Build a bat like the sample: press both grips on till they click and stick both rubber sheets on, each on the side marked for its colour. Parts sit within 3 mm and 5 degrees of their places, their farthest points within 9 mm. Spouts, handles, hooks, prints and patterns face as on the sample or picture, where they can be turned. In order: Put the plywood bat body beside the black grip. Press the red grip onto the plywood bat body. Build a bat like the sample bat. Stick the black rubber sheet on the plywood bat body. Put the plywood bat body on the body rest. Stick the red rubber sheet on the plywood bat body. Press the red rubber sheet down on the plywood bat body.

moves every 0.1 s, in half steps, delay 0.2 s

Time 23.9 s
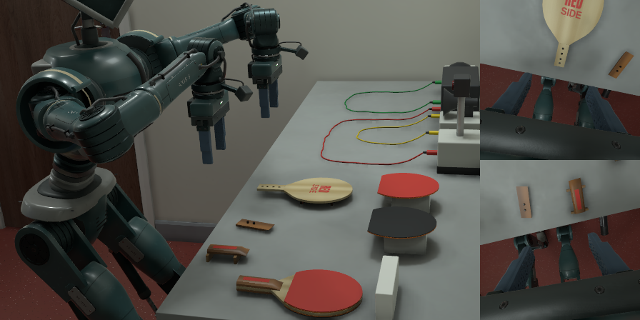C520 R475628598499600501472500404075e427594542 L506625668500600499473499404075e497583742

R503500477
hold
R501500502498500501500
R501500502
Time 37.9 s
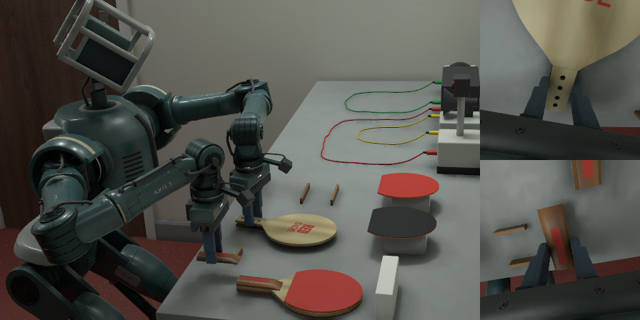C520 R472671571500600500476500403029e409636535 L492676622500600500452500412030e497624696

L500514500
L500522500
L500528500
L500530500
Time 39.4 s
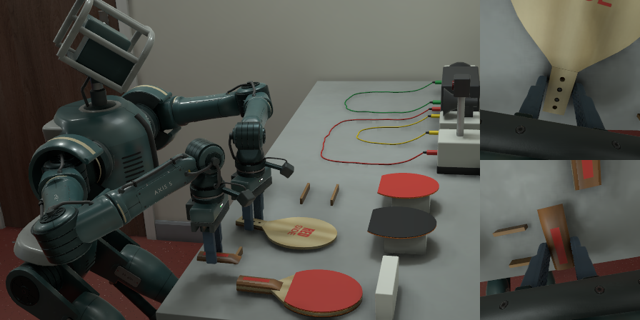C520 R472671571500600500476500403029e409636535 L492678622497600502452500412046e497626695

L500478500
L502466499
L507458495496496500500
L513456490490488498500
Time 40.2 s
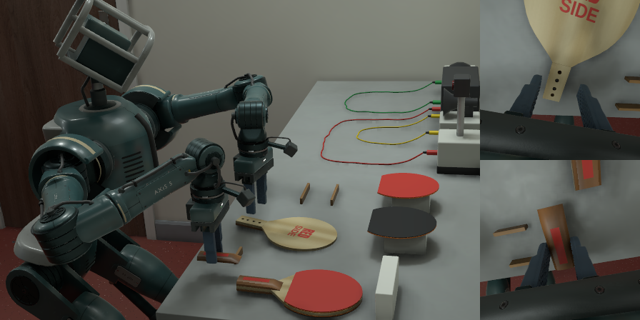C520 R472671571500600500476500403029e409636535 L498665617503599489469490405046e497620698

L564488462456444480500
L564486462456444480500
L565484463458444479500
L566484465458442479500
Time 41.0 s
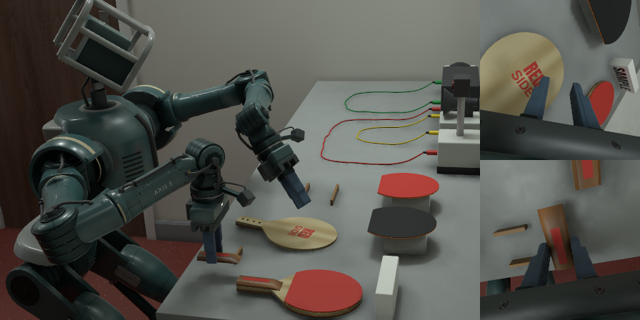C520 R472671571500600500476500403029e409636535 L524658603553574457531437429030e497619700

L561484474458444479500
L555488476461446480500
L543506484470458485500
L530520489478472490500
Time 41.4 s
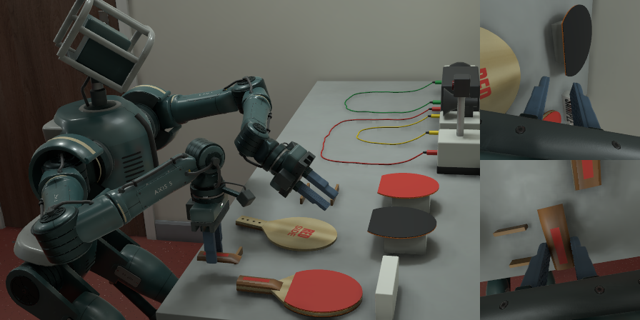C520 R472671571500600500476500403029e409636535 L538655597579552466542415469030e494623689

L515528496489484494500
L504528498
L500518500
hold
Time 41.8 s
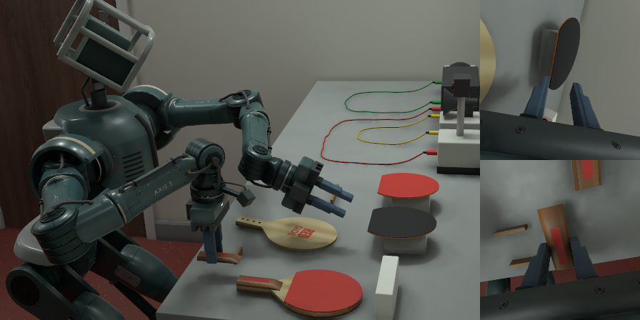C520 R472671571500600500476500403029e409636535 L543659595587542475541409488030e492629683

hold
hold
L509504501
L518510501500498500500
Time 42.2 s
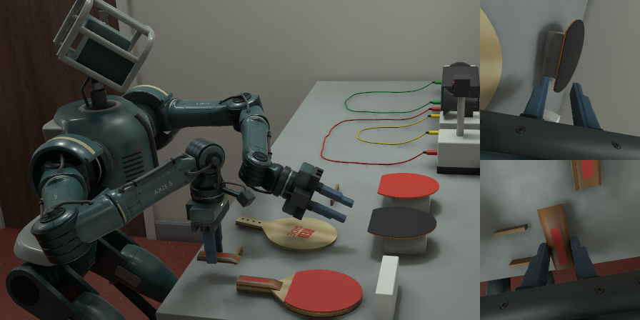C520 R472671571500600500476500403029e409636535 L544661595587542475541409488030e492629683

L534516503500496500500
L545520503500496500500
L546522502500496500500
L543522499500496500500
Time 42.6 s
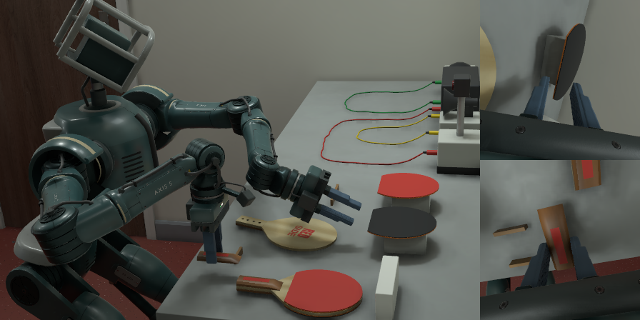C520 R472671571500600500476500403029e409636535 L550664595588542478541409489030e492632681

L537518495
L531514495
L520510496
L514506496
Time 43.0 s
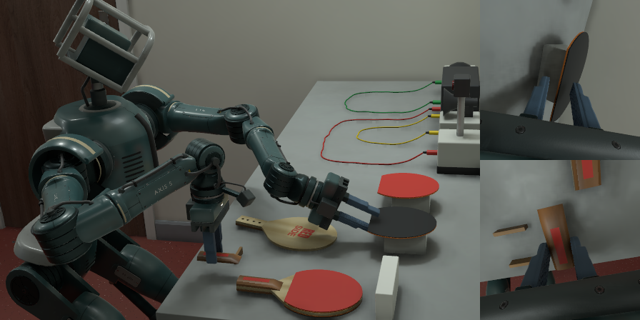C520 R472671571500600500476500403029e409636535 L559668594588542479541409490030e489636677

hold
hold
hold
L501500502500500500470
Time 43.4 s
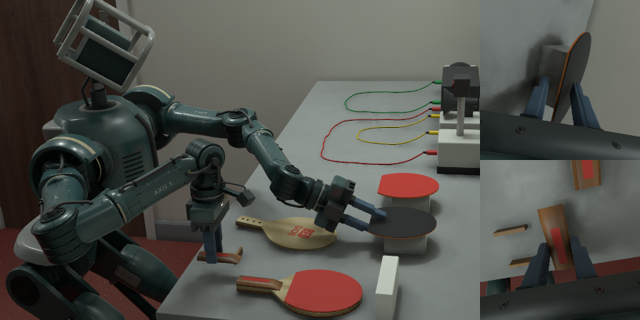C520 R472671571500600500476500403029e409636535 L561669594588542479541409490030e489637676

hold
hold
hold
hold
hold
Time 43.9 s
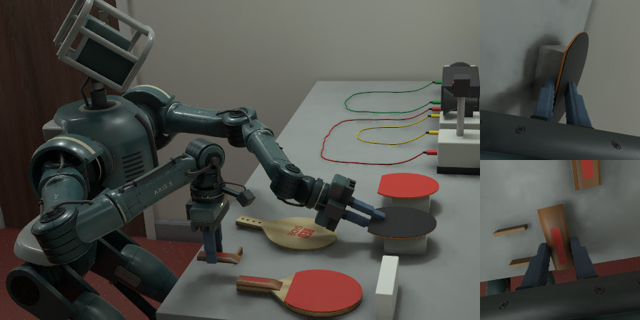C520 R472671571500600500476500403029e409636535 L561668594589541479540409491013e489637676

hold
hold
L497500499
L499490498
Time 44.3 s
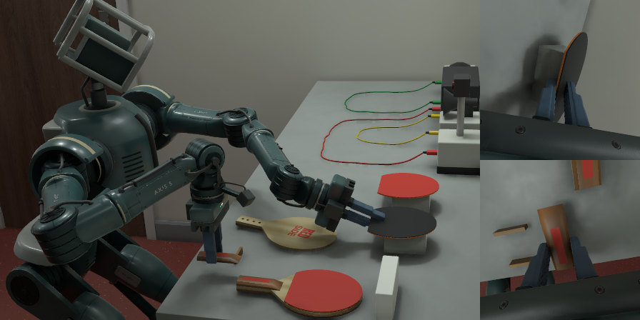C520 R472671571500600500476500403029e409636535 L561668594589540479539408491013e489637676

L504478498
L507468497
L508460499
L506456499
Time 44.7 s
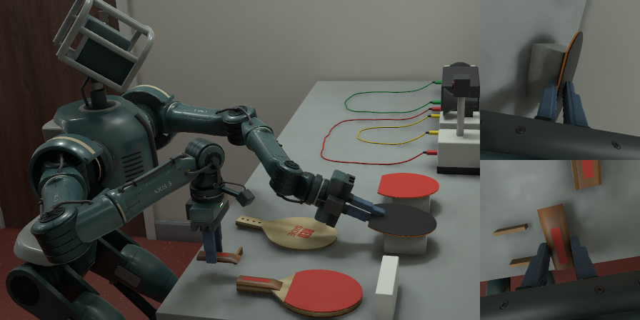C520 R472671571500600500476500403029e409636535 L561663594589540479539408491008e488634676

L500452504508504503500
L495444513519508498500
L487448532539516494500
L477454549556526489500
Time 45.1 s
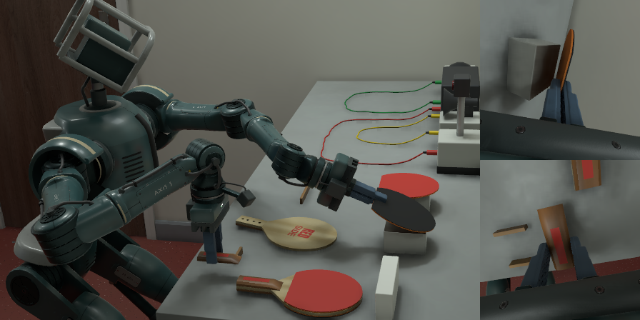C520 R472671571500600500476500403029e409636535 L562651595588542479539409484002e489628677

L472460562570534485500
L468466568577538482500
L466472569582538482500
R501500502 L467478571583538482500
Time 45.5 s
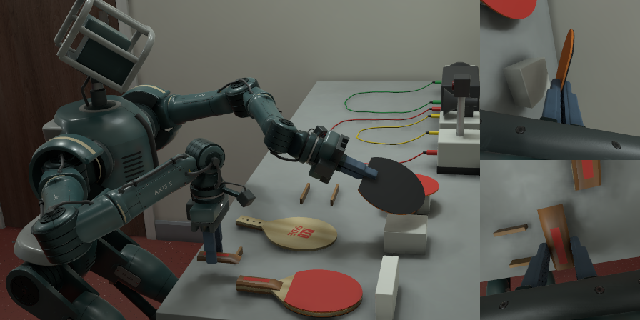C520 R472671571500600500476500403029e409636535 L557643605588542478523422441002e494615693

R503500512498502501500 L466484569583540482500
R507500527498504501500 L466490569581540480500
R518498551500508500500 L467498571581538480500
R525498574501512502500e561486520 L467506571581538480500
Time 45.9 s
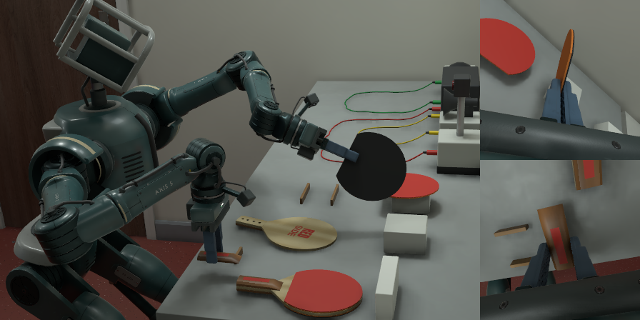C520 R473671573500600500475499403029e412636536 L549638620588542477490470405002e493602708

R530498590501514502500 L466516569583538480500e475452552
R531498593501514502500 L466522569583540480500e470454548
R532500595503516501500 L466528569581540480500
R532498595503516501500 L466534569581538480500
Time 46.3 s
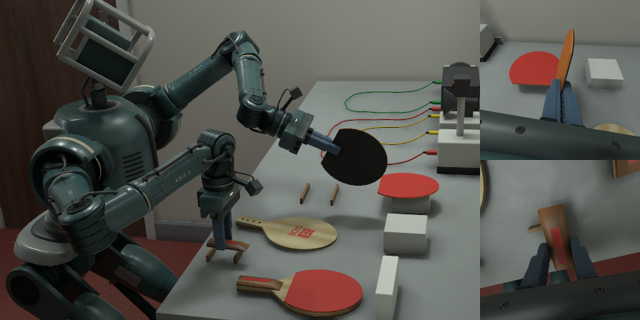C520 R478671590498600500466499406029e427633542 L542640635588542477462532413002e487592720

R531498591501514502500 L466540569581538480500
R528500586501514502500 L466544567581538480500e487488536
R522504567501510502500 L469546564575536481500e494496531
R514508544500506500500 L473542553565532483500
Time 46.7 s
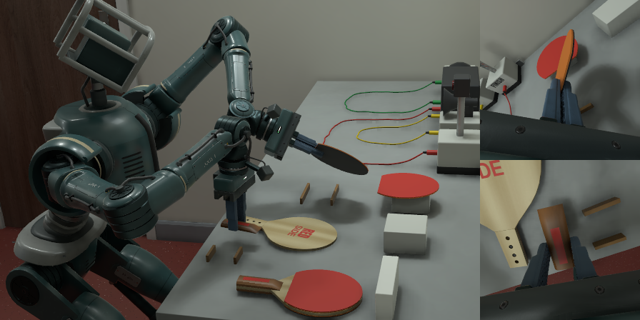C520 R485670612496600501455499411029e443632553 L533650652588542477452583470002e482587728

R506510519502504499500 L481528537545522489500
R502508506 L487516521525512493500
L495508509512504497500
hold
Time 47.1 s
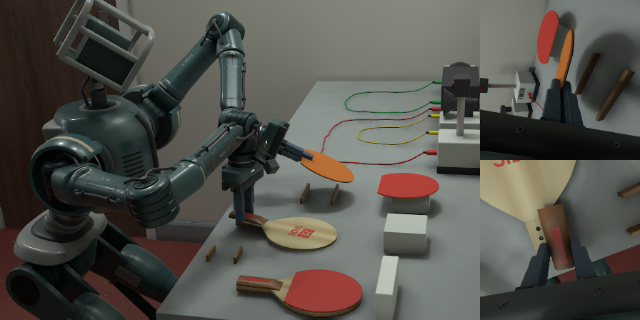C520 R487672618496600501452499412029e447632557 L529656660587543476458590508002e480585731

L500500500500500500500
hold
hold
R502500506 L499506498
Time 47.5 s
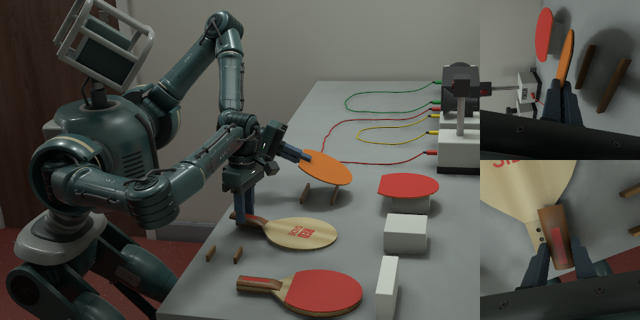C520 R487672618496600501452499412029e447632557 L528657661587543477459590511002e480584731

R507502510 L501514497
R512506517 L500526496
R514508522 L498536496e528532488
R511508521 L498538496e535544496
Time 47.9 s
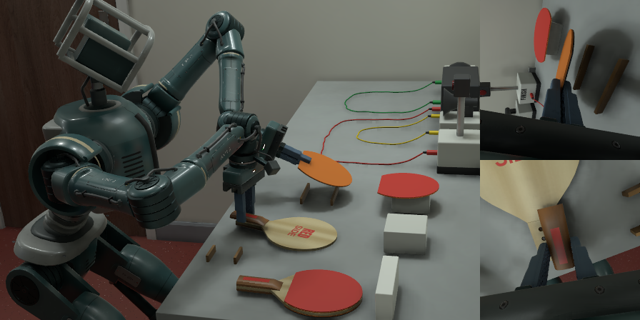C520 R488673619496600501452499412029e449632558 L529659661587542477459591511002e482586729

R508506514 L499534498e528538494
R505504507 L499524498499500498500
R502506504 L499518498499500498512
R501506502 L500510500
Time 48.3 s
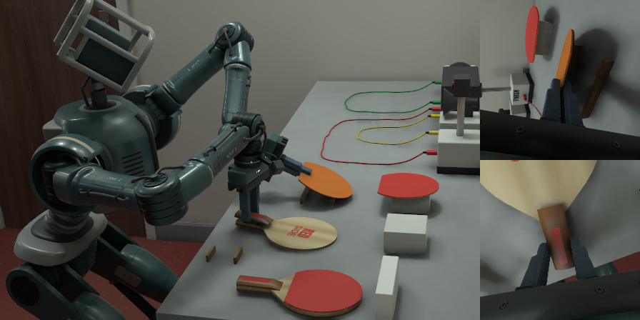C520 R491674623496600501452499412029e451633561 L528666660588542477459591511002e488593727

R500506500 L500506500
R498506501499500498500
R498508501498500496500 L498502501501500502500
R498508501496500495500 L494504502
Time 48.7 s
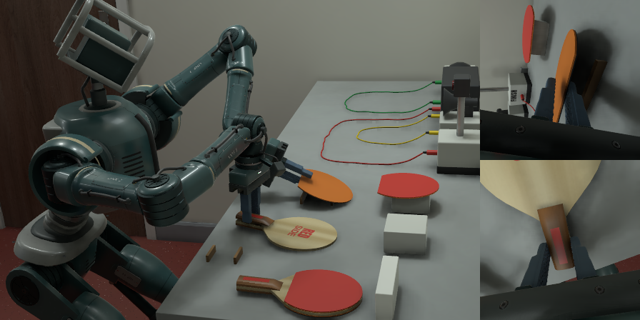C520 R491675624496600501452499412029e452633561 L528668660588542477460591511014e489594727

R500508500496500495500 L492508501502500504500
R500512500498498494500 L490512502501500506500
R500516500 L488512503501500506500
R500522500 L488512503502500506500
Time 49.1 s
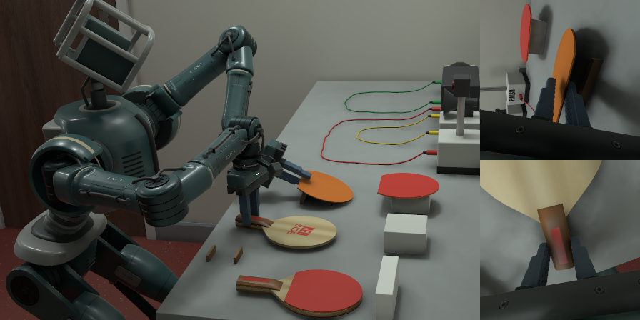C520 R491677624500600499452499412029e451633561 L527670660587544477458590511014e489595727

R500528500 L490514502502500506500
R500530500 L492514501501500508500
L493514503501500508500
R500524500 L493512503502500506500
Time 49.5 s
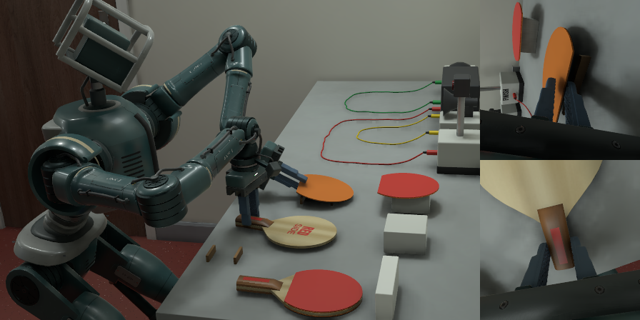C520 R490677624502600499452500412029e451634561 L524673661584549477453587512014e489595727

R500518500 L493512503502500506500
R500508500 L490506502
R500498500 L486498502502500504500
R500488500 L480486504
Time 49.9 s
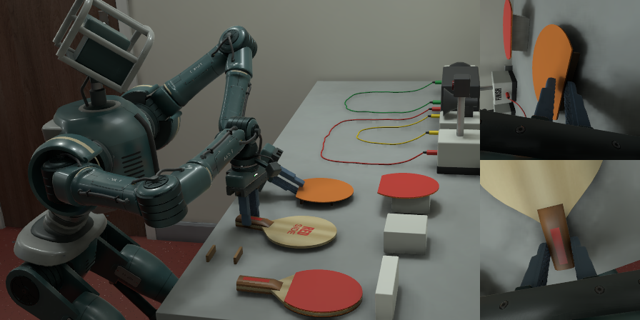C520 R490677624502600499452500412029e451634561 L522675662583552478450585513014e489595727

R500478500 L479476507498498501500
R500470500 L480466509498496501500
R500468500 L486458513498494505516
R500472500 L494460527492482517500
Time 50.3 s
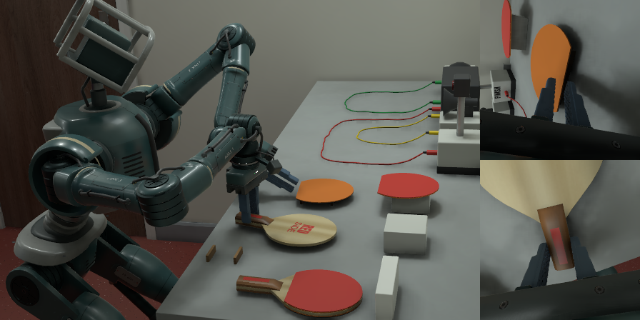C520 R490674624501600499452499412029e451632561 L518671663582553479449585512014e486591729

R501482502 L506466543485470526500
R500492500 L513472555480458535500
R500496500 L519476564476450541500
L520476566473448544500
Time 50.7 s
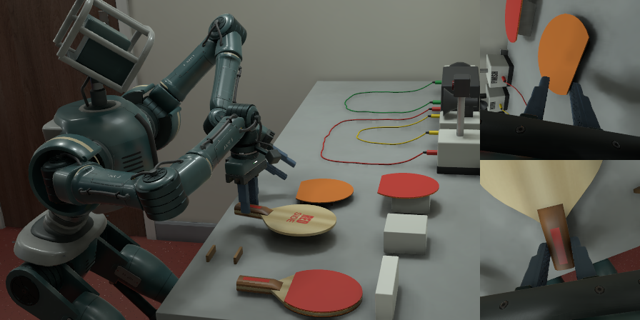C520 R490669624501600499453499412029e452630562 L517663670577563487436577497030e480588742

L517478565474448546500e493540575
L514478564476448545500e499544564
L516480563476446545500e496538552
L515476561475446543500e500542546
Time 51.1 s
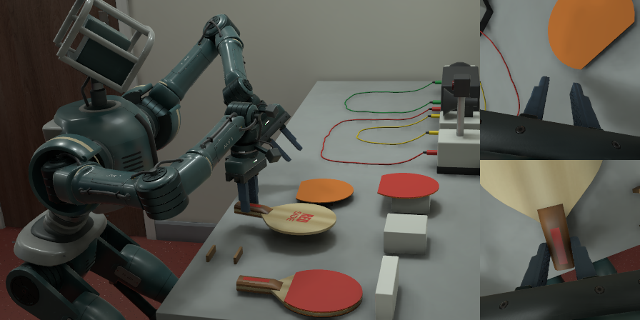C520 R490669624501600499453499412029e452630562 L521657684554584498424548456030e477594758

L515476559475448543500
L515474559474448546500
L516474556475448543500
L516474552478450540500
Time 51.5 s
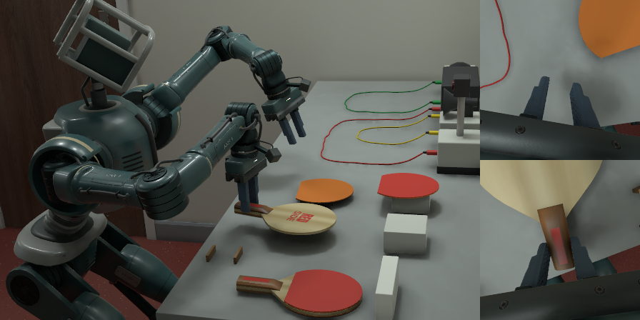C520 R490669624501600499452499412029e452630562 L525652697524597496438511422030e477602766

L513476545481458537500
L508482529487470525500
L505490517493482514500
hold
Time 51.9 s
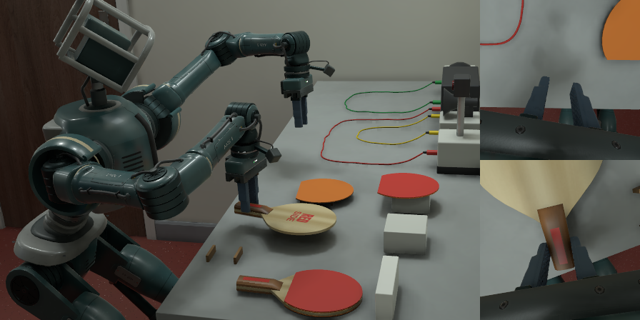C520 R490669624501600499452499412029e452630562 L528646707498598482469483407030e477606769

R500500500
L500502500500500500500
hold
R501500502
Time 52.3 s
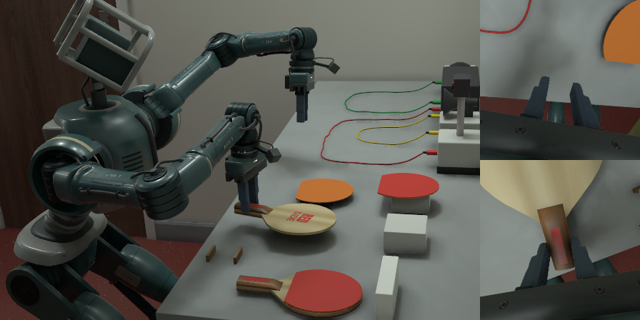C520 R490669624501600499452499412029e452630562 L528645709495598480475480405030e477606769

R504498514500498500500
R511498530500494500500
R520496557499488498500e533488547
R525496578499484498500e541484565
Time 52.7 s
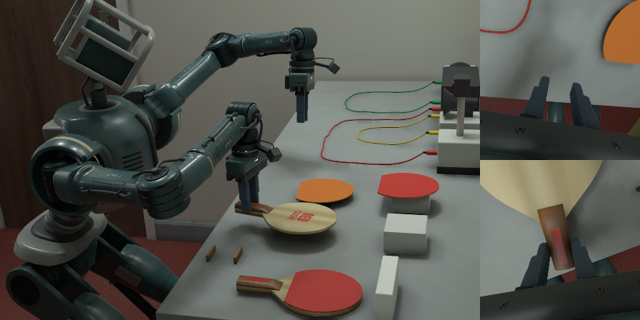C520 R492669628500600499455499411029e454630564 L528645709495598480475480405030e477606769

R528494590499482498500
R531494593500480500500
R532494595500480500500 L500498500
R531496593499482498500
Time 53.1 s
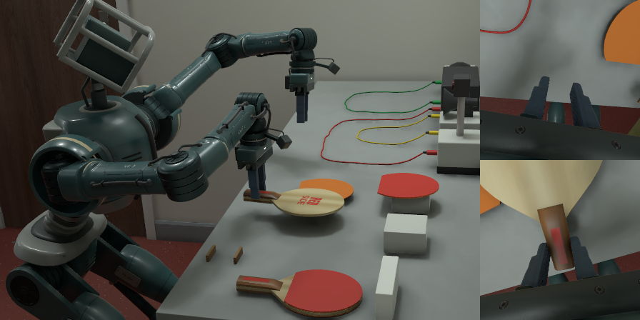C520 R498667648500600498469499405029e463627581 L528645709495598480475480405030e477606769

R526498580501484497500
R521500565501486497500
R515504539502492499500
R506508519500496500500
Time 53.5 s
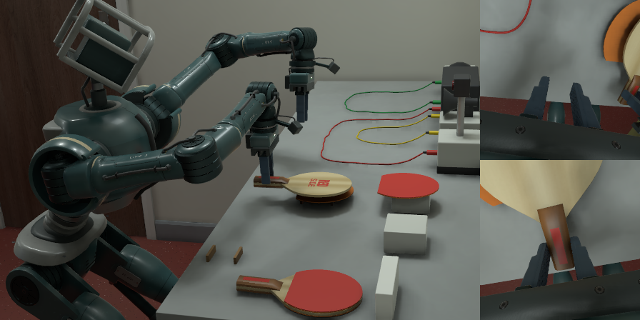C520 R503667664501600499480499402029e468626598 L528645709495598480475480405030e477606769

R502506506
R501502502
hold
hold
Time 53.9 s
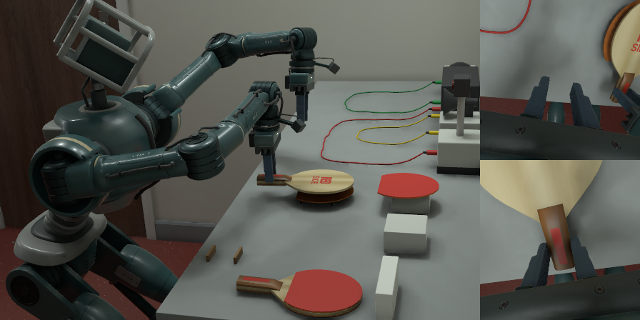C520 R504668666501600499481499402029e468627601 L528645709495598480475480405030e477606769

R500504500
R501508502
R501512502501500497500
R500516504
R500516504e500500500
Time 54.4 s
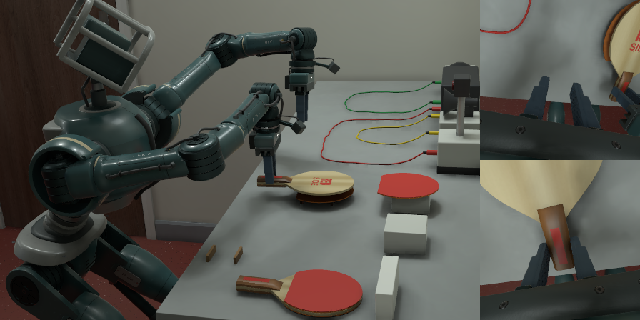C520 R504670666501600499481499402029e469628601 L528645709495598480475479405030e477606769

R500514504
R498508501
R500508500
R502506499
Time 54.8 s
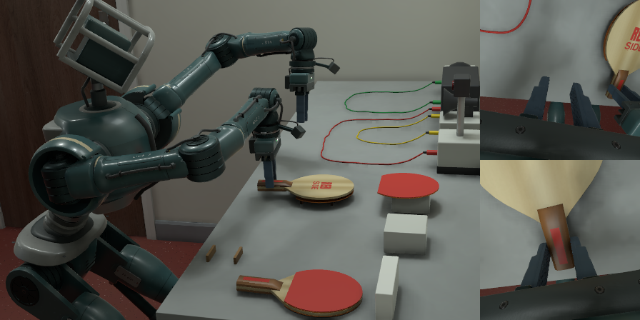C520 R504673667502600499481500402029e469628601 L528645709495598480475479405030e477606769

R500504500500500500520
R500502500
R500502500
hold
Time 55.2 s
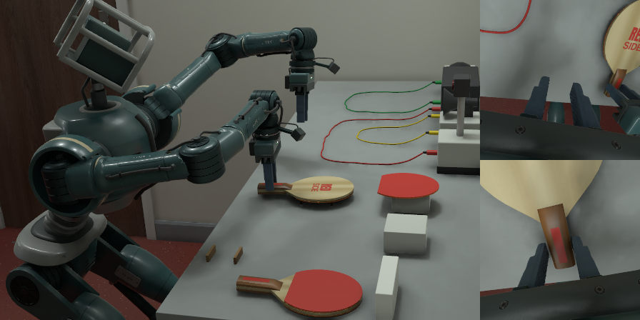C520 R504674667502600499481500402043e469629601 L528645709495598480475480405030e477606769

hold
R500498500
R500494500 L501500497499498498500
R500482500 L506502484494490496500e498494501
R499470498 L514506466489480494500
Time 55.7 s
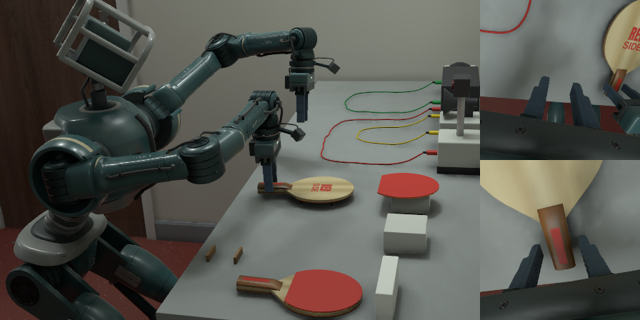C520 R504674667502600499481500402049e469629601 L528645709495598480475479405030e477606769

R499460492502500499500 L524510440480466489500
R499454478504500500500 L534514416473452483500
R498452451506500499500 L540516405467444479500
R498456425511500500480 L543514399465440478500e506488484
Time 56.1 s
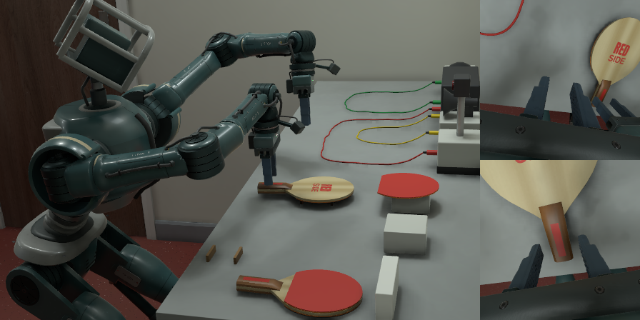C520 R504667665502600500481501402049e468625599 L532647699506595469492470405030e477606768

R497460408514500498500 L544514400465438478500e510478472
R496462399514500498500 L541510404466440477500e519484463
R496466404513500499500 L538508412467444479500e523484453
R496468410513498499500 L537508419470448480500e528486444
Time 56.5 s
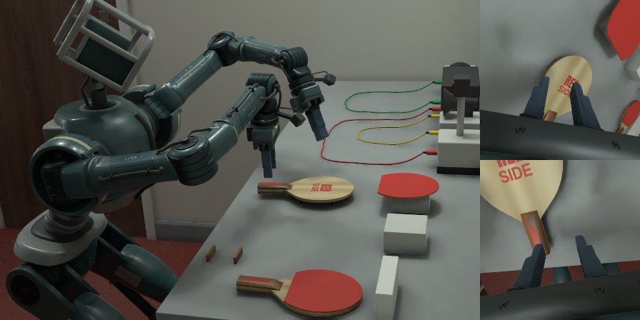C520 R503657649503600509481510402033e462624580 L542650678537582457526446420030e480603763

R497468412513498499500 L534508422470450480500e538500436
R496468415513500499500 L533508420470450480500e548522429
R496470421511500500500 L536510421470450480500e555540420
R498476434508500499500 L535512424470450480500e551542406
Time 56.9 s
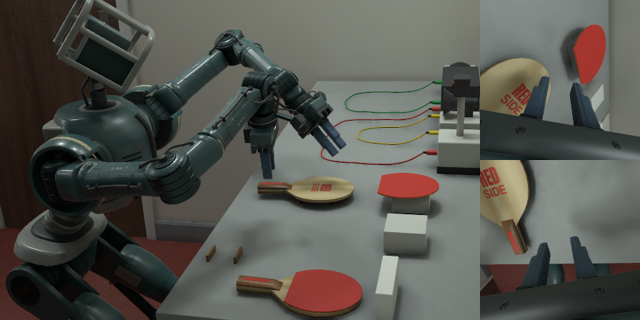C520 R503649626505598520482521404029e453626565 L550652658566564461545425452030e488603749

R499482452506500499500 L531516430470452480500e540534400
R500492474504500500500 L519522448478466485500
R501496491 L510530472487480490500
L504524489
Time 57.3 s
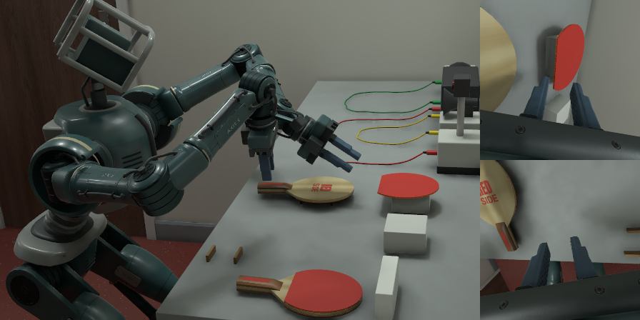C520 R502645615505597526482526405029e448626558 L556656644583549475546413484030e497611729

L503516497
hold
hold
hold
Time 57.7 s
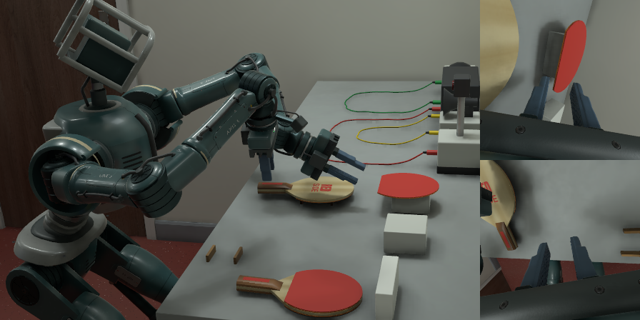C520 R502645615505597526482526405029e448626558 L557660642585547477545412488030e499614726

L508504503
L519510503498500501500
L532516504496500502500
L541520504
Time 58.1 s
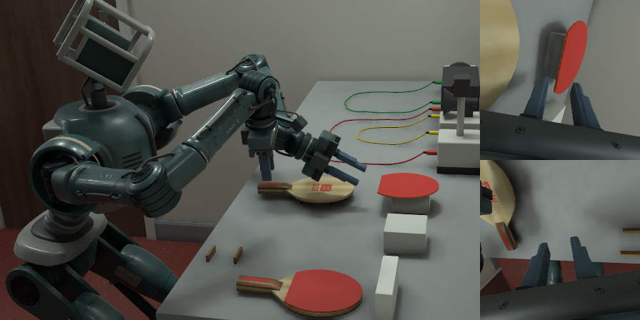C520 R502645615505597526482526405029e448626558 L560662643585547476545412488030e499615726

L544522501498502501500
L540520496498502501500
L533518495
L525514493
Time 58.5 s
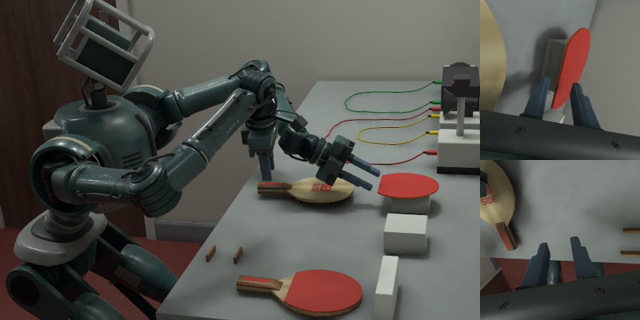C520 R502645615505597526482526405029e448626558 L569666643585547475546412489030e500619725

L515510496
L508504499
hold
L502500499
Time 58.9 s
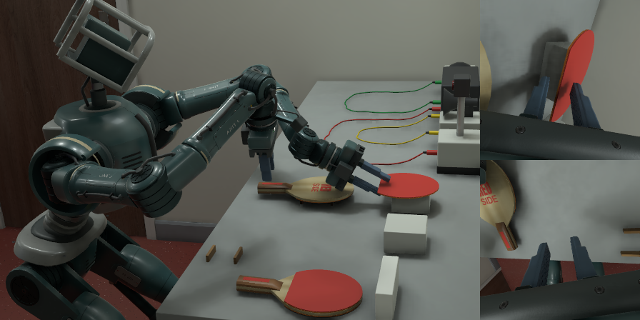C520 R502645615505597526482526405029e448626558 L572668642585547475546412489030e501622723

L500500500500500500470
hold
L500500500
hold
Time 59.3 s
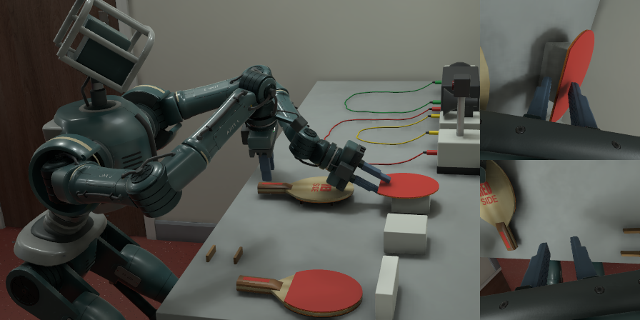C520 R502645615505597526482526405029e448626558 L572667642585547475546412490012e501622723

hold
hold
hold
hold
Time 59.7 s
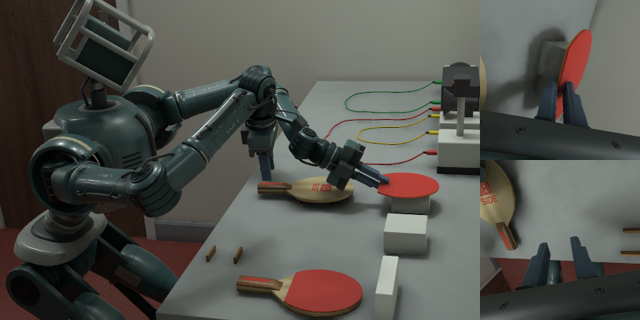C520 R502645616505597526482526405029e448626558 L572667642585546475545411490010e501622723

L500500500
L502488499
L506472499
L508464499e494474496
